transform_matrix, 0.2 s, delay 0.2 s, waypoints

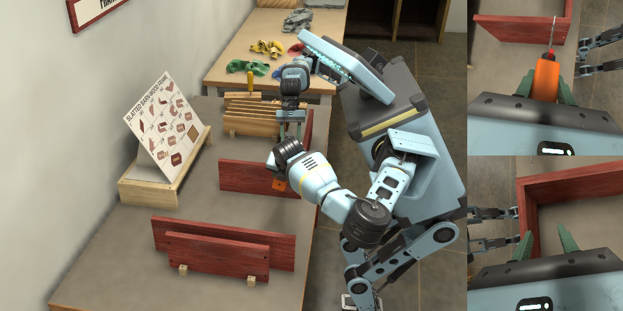R 382 -108 173, -1 48 -88, 100 -1 -2, 49. L 411 201 225, 6 -55 -83, -95 22 -21, 42. Base. Camera 431 1433 1117, 9 -83 -55, -100 -9 -3
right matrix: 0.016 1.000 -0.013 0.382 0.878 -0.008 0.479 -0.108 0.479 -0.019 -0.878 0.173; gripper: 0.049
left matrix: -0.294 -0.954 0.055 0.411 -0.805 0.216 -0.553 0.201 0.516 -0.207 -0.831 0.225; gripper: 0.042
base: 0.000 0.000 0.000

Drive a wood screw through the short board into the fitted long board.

right matrix: 0.125 0.990 0.060 0.337 0.896 -0.138 0.423 -0.009 0.427 0.001 -0.904 0.172
left matrix: -0.109 -0.990 -0.085 0.401 -0.644 0.136 -0.753 0.224 0.757 -0.027 -0.652 0.182; gripper: 0.032
